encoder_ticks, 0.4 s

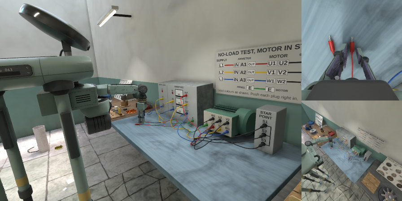R joints -89 106 91 109 -102 -90 -147, 601 283 20, -7 8 -99, 78 62 0, 26. Torso joints 594. Base. Camera 97 -759 437, 48 85 -23, 86 -51 -8
1035,3251,3078,3284,893,1027,371,26,594,0,0,2048

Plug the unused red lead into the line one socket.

1035,3250,3080,3285,895,1028,369,0,594,0,0,2048
